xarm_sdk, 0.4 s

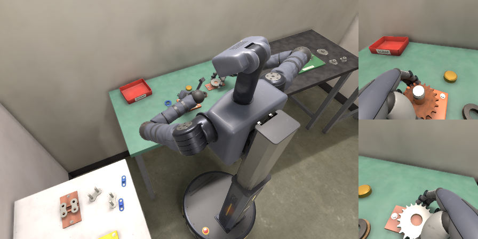R 505 -338 29, 14 49 -86, 96 -27 0, 75, tips 15 -2 125, 24 92 125, 6 85 126, -10 40 66, -21 39 60. L 477 -85 56, 24 -46 -86, -89 -46 0, 71, tips 15 -3 125, 24 -91 125, 6 -85 125, -9 -40 64, -21 -39 58. Base. Camera -281 502 1031, 52 -35 -78, -58 -81 -3
right.set_servo_cartesian([505.0, -337.7, 29.1, -179.9, -30.8, 74.3])
right.set_gripper_position(668)
right.move_thumb(15.1, -2.3, 124.6)
right.move_index(23.8, 91.5, 125.4)
right.move_middle(6.2, 84.9, 125.6)
right.move_ring(-9.8, 39.9, 66.1)
right.move_little(-21.4, 38.8, 59.5)
left.set_servo_cartesian([477.4, -84.8, 56.1, 179.7, -31.2, -62.5])
left.set_gripper_position(626)
left.move_thumb(15.0, -2.5, 124.6)
left.move_index(23.7, -91.1, 125.4)
left.move_middle(6.4, -85.3, 125.0)
left.move_ring(-9.5, -40.3, 64.4)
left.move_little(-21.4, -39.1, 58.2)
base.move(0.0, 0.0, 0.0)

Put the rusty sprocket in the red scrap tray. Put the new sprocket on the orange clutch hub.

right.set_servo_cartesian([504.5, -337.7, 29.5, -179.9, -30.8, 74.3])
right.set_gripper_position(487)
right.move_thumb(15.1, 12.5, 125.6)
right.move_index(22.7, 84.2, 125.4)
right.move_middle(6.2, 78.4, 124.2)
right.move_ring(-9.8, 39.9, 63.1)
right.move_little(-20.4, 38.8, 57.5)
left.set_servo_cartesian([477.4, -84.8, 56.4, 179.8, -31.2, -62.5])
left.set_gripper_position(476)
left.move_thumb(16.0, -16.5, 124.6)
left.move_index(22.7, -82.5, 125.3)
left.move_middle(6.3, -77.3, 124.0)
left.move_ring(-10.0, -40.3, 59.6)
left.move_little(-20.8, -39.5, 54.1)
